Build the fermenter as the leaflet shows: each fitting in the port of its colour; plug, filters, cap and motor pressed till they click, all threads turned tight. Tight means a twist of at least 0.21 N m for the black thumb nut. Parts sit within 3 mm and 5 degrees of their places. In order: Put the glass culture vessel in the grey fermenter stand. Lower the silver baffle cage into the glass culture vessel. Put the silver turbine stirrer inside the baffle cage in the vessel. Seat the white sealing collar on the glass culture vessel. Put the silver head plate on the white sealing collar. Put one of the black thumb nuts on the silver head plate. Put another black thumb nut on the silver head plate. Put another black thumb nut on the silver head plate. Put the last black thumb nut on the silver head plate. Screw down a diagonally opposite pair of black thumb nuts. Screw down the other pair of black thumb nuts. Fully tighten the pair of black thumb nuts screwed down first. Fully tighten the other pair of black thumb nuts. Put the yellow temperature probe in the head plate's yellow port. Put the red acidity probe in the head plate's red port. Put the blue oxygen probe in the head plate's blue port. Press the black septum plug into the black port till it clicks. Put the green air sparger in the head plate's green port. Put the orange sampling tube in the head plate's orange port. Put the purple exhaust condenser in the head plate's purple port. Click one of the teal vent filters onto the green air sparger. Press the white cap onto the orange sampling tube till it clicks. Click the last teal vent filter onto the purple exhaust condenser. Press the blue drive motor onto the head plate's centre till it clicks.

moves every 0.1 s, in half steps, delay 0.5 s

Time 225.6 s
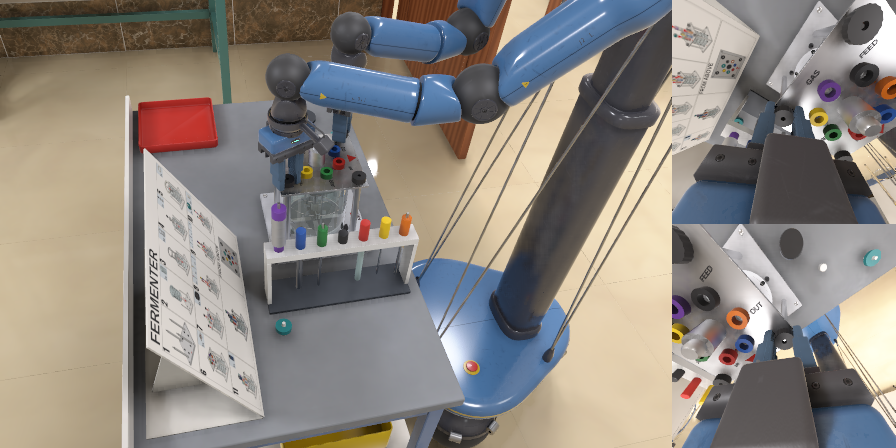C546 R517694501500600500527500596027e582653544 L491694461500600500579500561027e571635457

hold
hold
hold
hold
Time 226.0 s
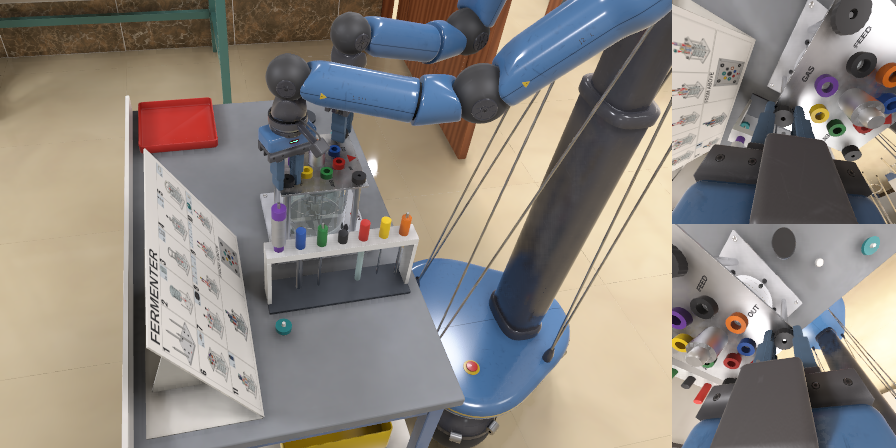C546 R517694501500600500540500592027e582653544 L491694461500600500587500550027e571635457

hold
L500498500500502500500
L500498500500510500500
L500498500500520500500
L500498500500526500500
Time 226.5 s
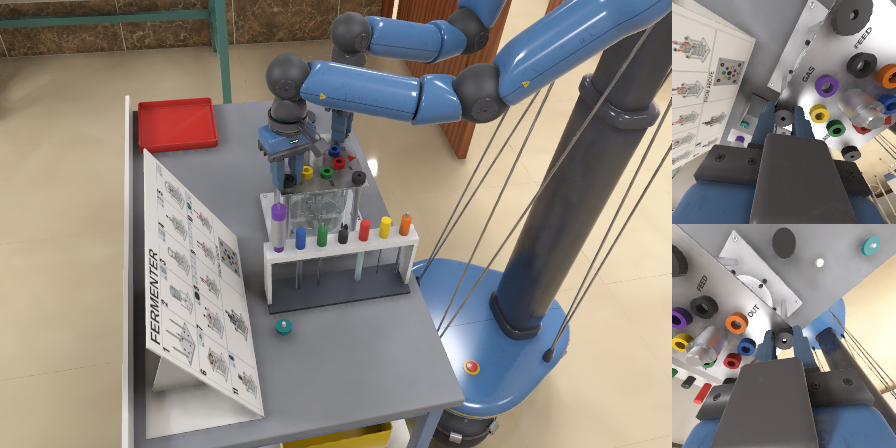C546 R517694501500600500537500593027e582653544 L491694461500600500585500553027e571635457

L500498500500526500500
L500498500500526500500
L500498500500526500500
L500498500500526500500
L500498500500526500500
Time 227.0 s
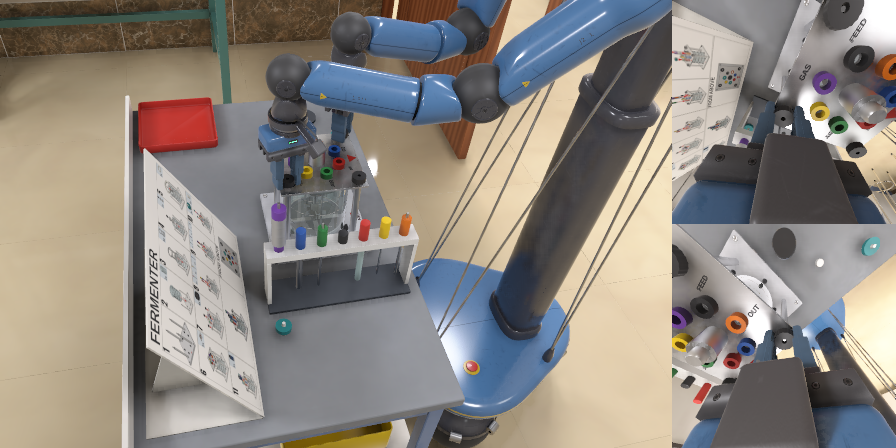C546 R517694501500600500536500593027e582653544 L491694461500600500591500541027e571635457

L500498500500526500500
L500498500500526500500
L498498499500526500500
L498498499500526500500
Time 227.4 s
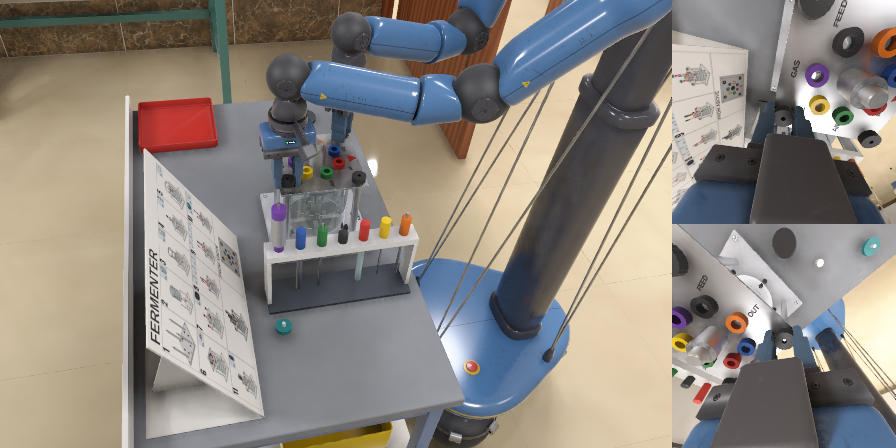C546 R517694501500600500536500593027e582653544 L491694461500600500597500525027e571635457

L498498499500526500500
L498498499500526500500
L498498499500526500500
L498498499500526500500
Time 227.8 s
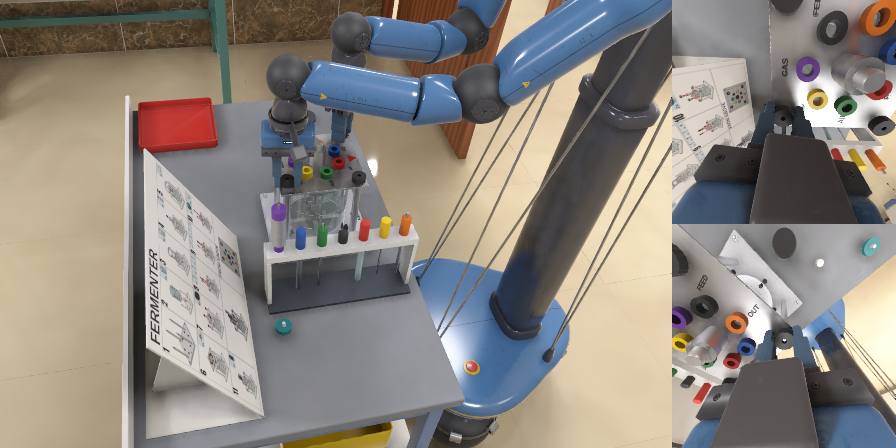C546 R517694501500600500536500593027e582653544 L491694461500600500600500505027e571635457

L498498499499526502500
L497498501499526502500
L497498501500526500500
L497498501500524500500
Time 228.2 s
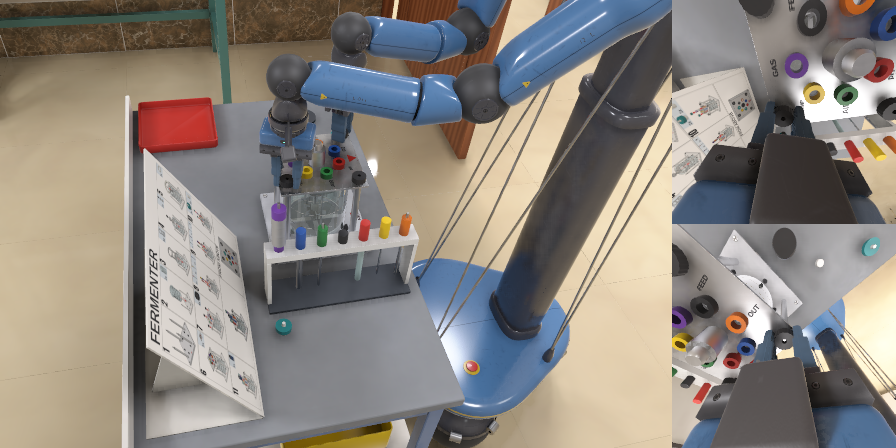C546 R517694501500600500536500593027e582653544 L491694461500600500599500483027e571635457

L497498501499516502500
hold
hold
L500500500500500500500
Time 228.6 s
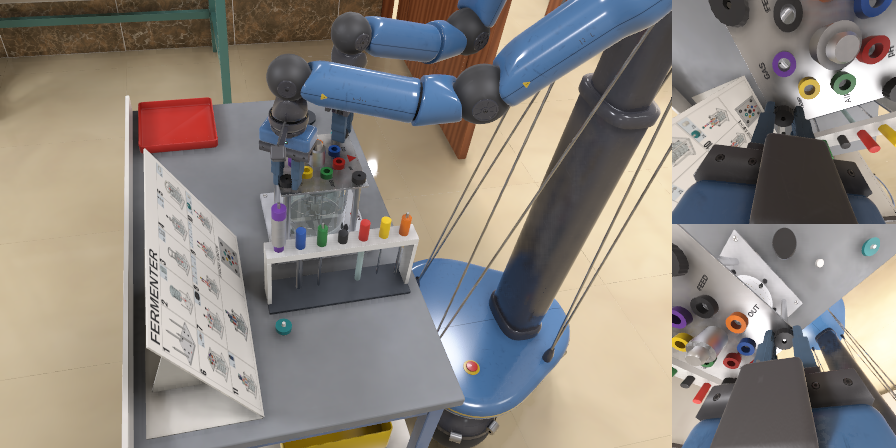C546 R517694501500600500536500593027e582653544 L491694461500600500594500466027e571635457

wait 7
L500500500500500500510
L500500500500500500509
hold
hold
hold
R500500500500502500500 L502498501500486500500
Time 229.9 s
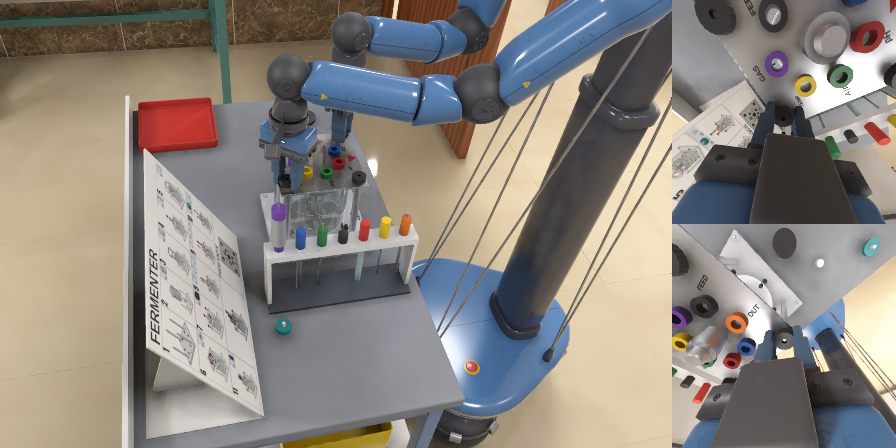C546 R517694501500600500536500593027e582653544 L491694461500600500590500457027e571635457

R500500500500508500500 L499498502500462500500
R502500501500516500500 L497500501500434500500
R500500500500520500500 L500500500500412500500
R500500500500522500500 L500498500500402500500
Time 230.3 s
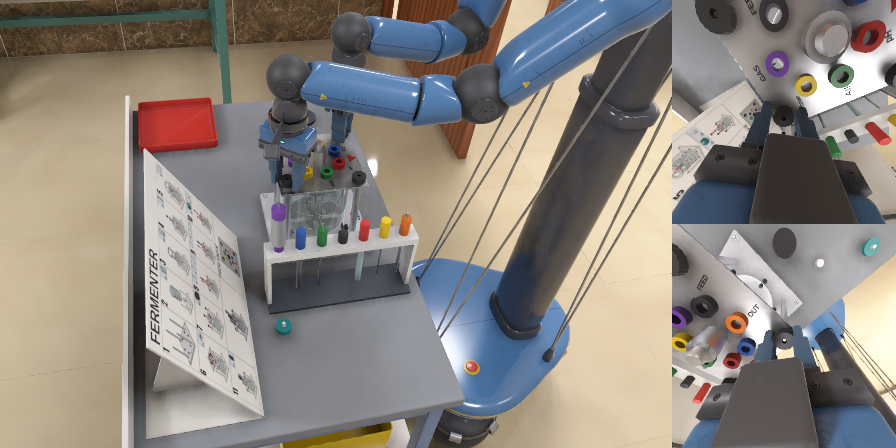C546 R517694501500600500536500593027e582653544 L491694461500600500590500457036e571635457

R500500500500524500500 L500498500500398500500
R500500500500524500500 L502500501500398500500
R500500500500524500500 L502500501500398500500
R500498500500524500500 L500500500500398500500
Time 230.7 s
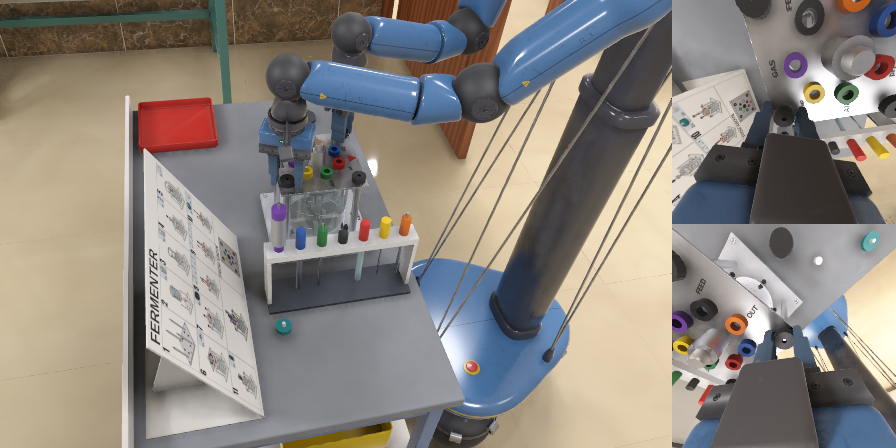C546 R517694501500600500544500590027e582653544 L491694461500600500600500503036e571635457

R500498500500522500500 L501500498500398500500
R500498500500522500500 L503500499500396500500
R500498500500522500500 L502498501500396500500
R500500500500520500500 L502498501500410500500
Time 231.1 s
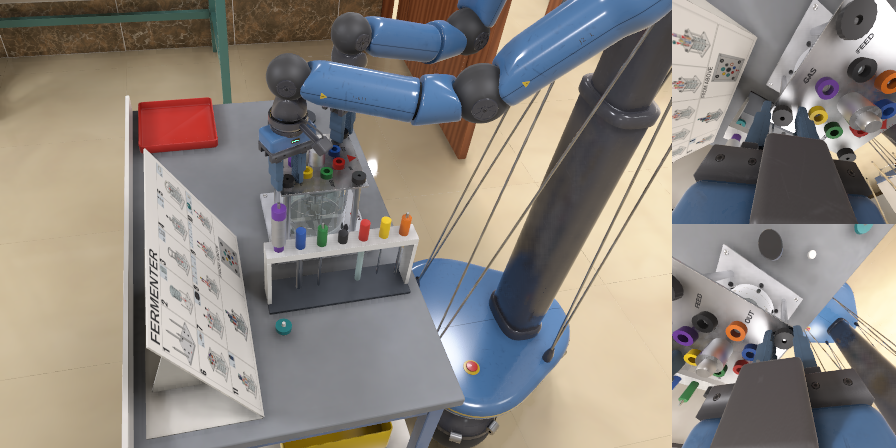C546 R517694501500600500557500583027e582653544 L491694461500600500576500565036e571635457

R500500500500516500500 L500500500502430501500
L500500500502456501500
R500500500500504500500 L501500498500482500500
hold
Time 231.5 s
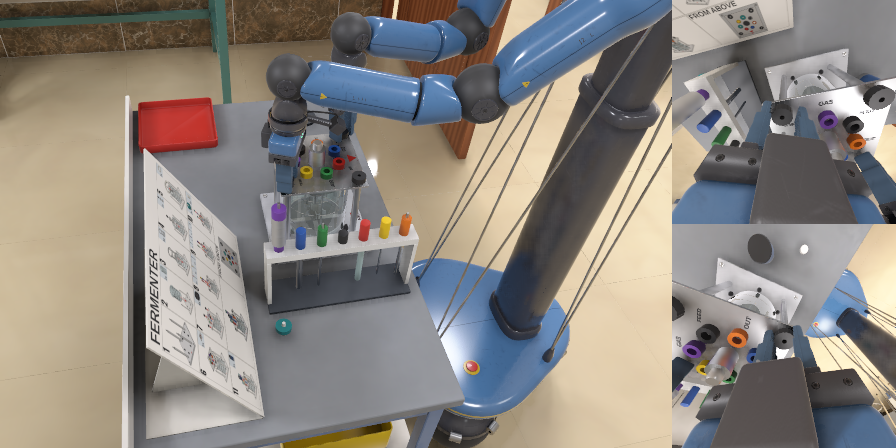C546 R517694501500600500571500570027e582653544 L491694461500600500497500600036e571635457

hold
hold
hold
L500500500500500500464
